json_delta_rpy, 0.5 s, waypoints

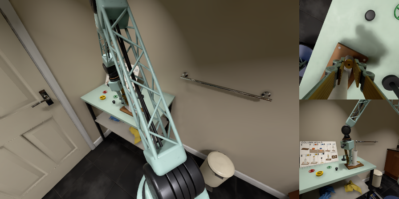R 619 -411 67, -18 -7 -98, 35 -94 1, 26. Camera 25 137 740, 41 -66 -63, -85 -53 0

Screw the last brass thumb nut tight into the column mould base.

{"arm": {"position": {"x": -0.1, "y": 0.0, "z": -12.7}, "rotation": {"roll": -0.1, "pitch": -0.1, "yaw": 0.0}, "grip": 0.00}}
